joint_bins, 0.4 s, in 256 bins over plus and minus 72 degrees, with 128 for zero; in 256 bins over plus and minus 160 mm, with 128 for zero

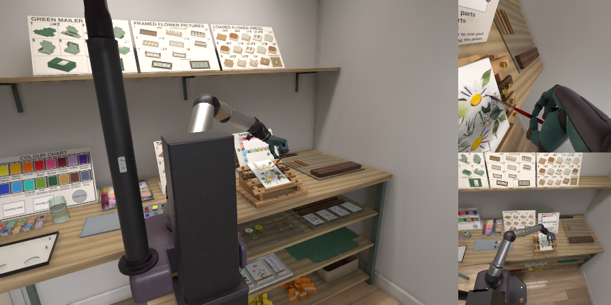R joints 31 55 -29 61 -27 48 41, 422 -567 184, -45 -14 -88, 19 -98 6, 0, tips 18 36 106, 19 53 108, 6 44 68, -10 41 61, -21 40 55. Torso joints 690. Base. Camera -608 132 580, 89 -36 -27, -38 -92 -4

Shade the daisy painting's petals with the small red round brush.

123 119 126 135 127 132 127 0 128 128 128 128 128 128 128 128 128 128 128 128 128 128 128 128 128 128 128
